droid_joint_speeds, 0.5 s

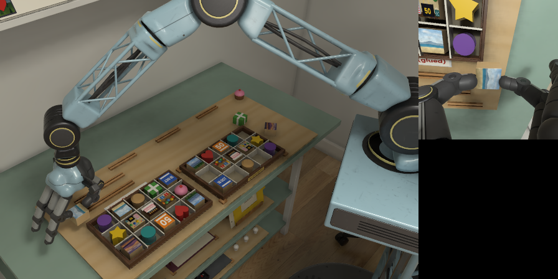R joints -8 59 24 79 -26 46 -33, 797 321 87, 1 4 -100, 30 95 5, 34, tips 0 -30 158, 30 108 169, 0 27 160, -30 108 170. Torso joints 558. Base. Camera 170 917 987, 30 -72 -63, -92 -40 2

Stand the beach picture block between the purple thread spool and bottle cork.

[0.19, -0.38, -0.14, 0.72, 0.09, -0.42, 0.47, 0.88, 0.000, 0.001, -0.001, 0.000, 0.009, -0.007, 0.000, 0.000, 0.000, 0.000, 0.007, -0.005, 0.001, 0.000, 0.000, 0.000]
